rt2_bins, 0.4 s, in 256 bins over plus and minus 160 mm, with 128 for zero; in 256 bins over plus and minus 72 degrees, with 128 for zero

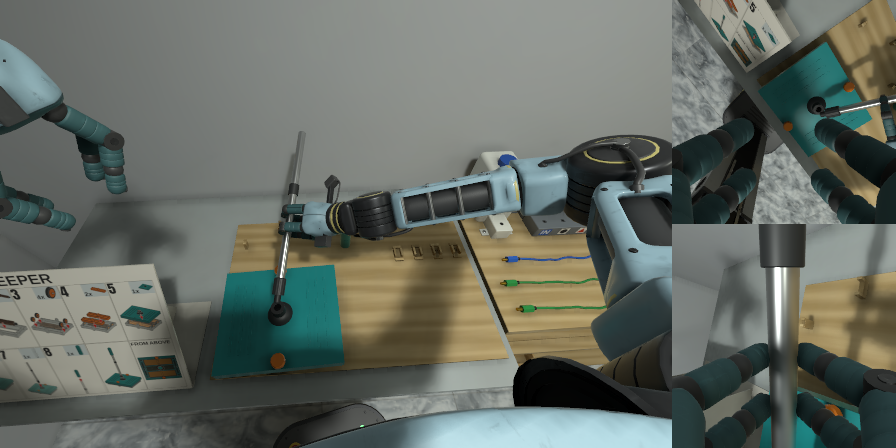R 516 -20 199, 52 64 -57, 7 -69 -72, 11, tips 19 -14 130, 19 13 131, -19 13 131, -19 -14 130. L 380 176 487, 0 0 -100, 70 -71 0, 37, tips 19 26 131, 19 -26 131, -19 -26 131, -19 26 131. Base. Camera 126 -19 686, 59 -16 -79, -26 -97 0

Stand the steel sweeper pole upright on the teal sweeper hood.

0 74 150 175 120 75 174 254 128 128 128 128 128 128 128 128 128 128 128 128 134 83 160 128 127 210 171 128 128 128 128 128 128 128 128 128 128 128 128 128 128 128
